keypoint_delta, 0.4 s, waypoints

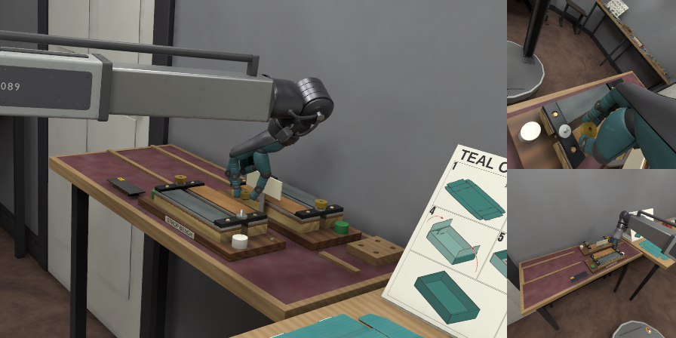R 20 422 1284, 0 100 0, -91 0 41, 18, tips 14 30 122, 23 61 123, 6 65 123, -8 29 64, -17 31 56. Base. Camera 527, 2 28 96, 100 -9 0

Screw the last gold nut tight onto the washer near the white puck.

R502504498487500505513500493t503517494i499492498m500492497r500500499l501500501 B500499500
